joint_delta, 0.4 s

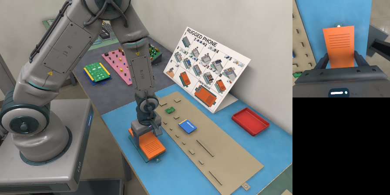R joints -16 37 0 134 1 9 74, 398 91 844, 0 0 -100, -87 -50 0, 79. Torso joints 576. Base. Camera 380 -394 1523, 3 74 -68, 100 -4 0

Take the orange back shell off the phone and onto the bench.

R513456499499498545488490 B500500500
